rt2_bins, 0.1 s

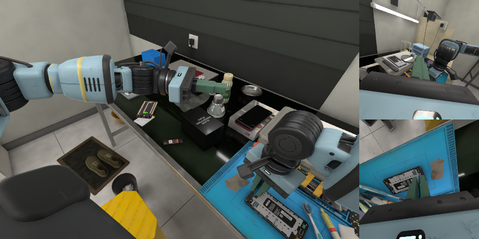R 492 -8 76, 0 1 -100, 39 92 1, 7. L 564 161 288, 34 -94 0, -94 -34 0, 0. Base. Camera 201 46 506, 63 41 -66, 55 -84 0

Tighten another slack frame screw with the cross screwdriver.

0 131 125 129 128 128 169 244 128 128 128 128 128 128 254 128 128 128
